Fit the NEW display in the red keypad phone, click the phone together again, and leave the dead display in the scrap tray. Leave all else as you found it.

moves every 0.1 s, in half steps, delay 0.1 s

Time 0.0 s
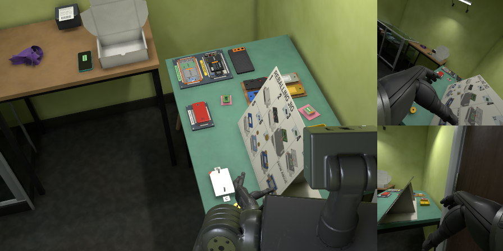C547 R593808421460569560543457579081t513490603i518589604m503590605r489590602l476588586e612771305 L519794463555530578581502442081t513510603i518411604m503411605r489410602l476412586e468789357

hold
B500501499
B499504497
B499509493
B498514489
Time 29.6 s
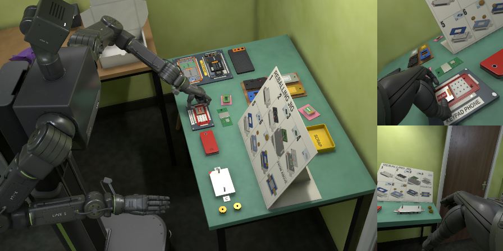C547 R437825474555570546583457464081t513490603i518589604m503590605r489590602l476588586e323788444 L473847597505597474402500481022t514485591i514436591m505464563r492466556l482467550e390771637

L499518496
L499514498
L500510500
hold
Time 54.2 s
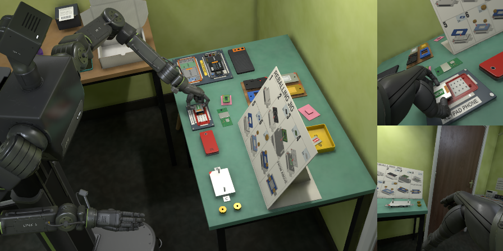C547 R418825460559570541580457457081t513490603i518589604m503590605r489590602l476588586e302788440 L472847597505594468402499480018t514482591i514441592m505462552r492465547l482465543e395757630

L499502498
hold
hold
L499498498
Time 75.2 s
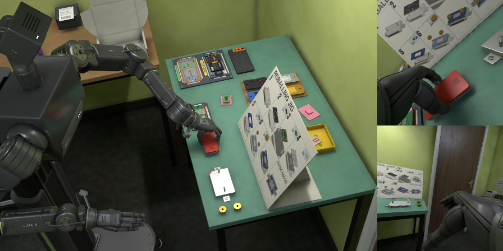C547 R418825460559570541580457457081t513490603i518589604m503590605r489590602l476588586e302788440 L482845554500600500402500480046t513490605i520431605m506431605r492465547l482465543e414781609

L483434573500502500500
L477446598
L475460615
L474478624
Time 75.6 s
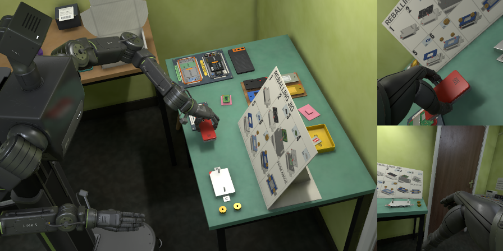C547 R418825460559569541580457457081t513490603i518589604m503590605r489590602l476588586e302788440 L480836566500600500402500481046t513490605i520431605m506431605r492465547l482465542e408770620

L473492626
L475510615500502500500
L481528593
L486536564
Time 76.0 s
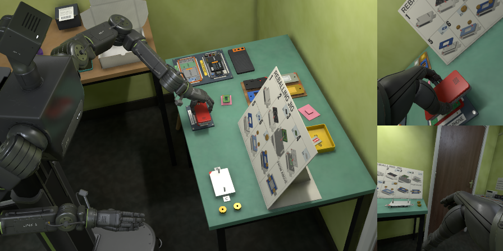C547 R418825460559570541580457457081t513490603i518589604m503590605r489590602l476588586e302788440 L476835584500600500402500481046t513490605i520431605m506431605r492465547l482465542e401760627

L491534535
L495528514
L497520502
L499514498
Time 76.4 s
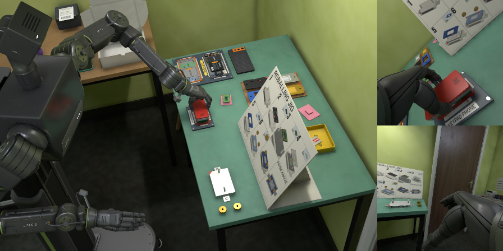C547 R418825460559570541580457457081t513490603i518589604m503590605r489590602l476588586e302788440 L474841592500600500402500482046t513490605i520431605m506431605r492465547l482465542e399759628

hold
hold
L499500498
hold
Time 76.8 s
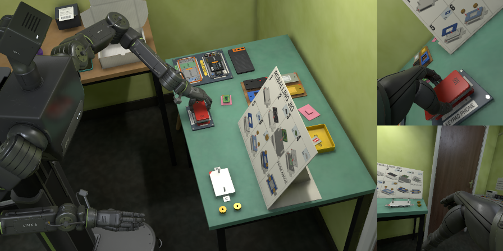C547 R418825460559570541580457457081t513490603i518589604m503590605r489590602l476588586e302788440 L474842592500600500402500482046t513490605i520431605m506431605r492465547l482465542e399760628

hold
L500506500
L500514500502500499500
L500516500
L500514497
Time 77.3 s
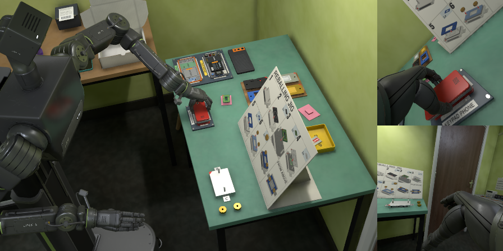C547 R418825460559570541580457457081t513490603i518589604m503590605r489590602l476588586e302788440 L474844593500600500402500482046t513490605i520431605m506431605r492465547l482465542e399761627

L500510497
L499508498
L500506500
hold
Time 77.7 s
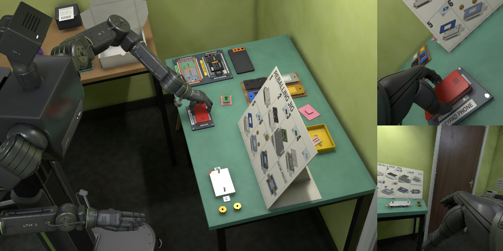C547 R418825460559570541580457457081t513490603i518589604m503590605r489590602l476588586e302788440 L475846592500600500402500482046t513490605i520431605m506431605r492465547l482465542e400763627

Lt502476495i500511499m499512497r499499500
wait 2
L499502498t501487499i499505500m500506499
Lt500500501i499500500m501500500r501500500
L499500498t500501500i500499500m500499500
Lt500501500i500498500m500498500
Lt500501500i500498500m500498500
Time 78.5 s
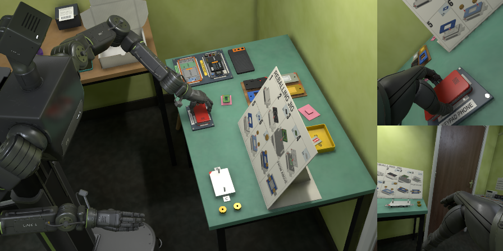C547 R418825460559570541580457457081t513490603i518589604m503590605r489590602l476588586e302788440 L475846592500600500402500482052t513493605i520429605m505429605r492464547l482465542e400763627

Lt500502500i500497500m500497500
Lt500504500i500496500m500496500r500502502l500501503
Lt500503500i500497500r500503503l500501502
L499492498r499500504l500502504
L497486500r499500503l500501502
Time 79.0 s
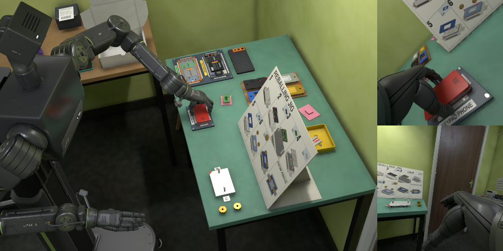C547 R418825460559570541580457457081t513490603i518589604m503590605r489590602l476588586e302788440 L475846592500600500402500482058t513497605i520426605m506425605r492466550l481466545e400763627

L497478500r500500502l501502503
L496472498t500499500r500500502l501501503
L498474497r500500502
L498482497
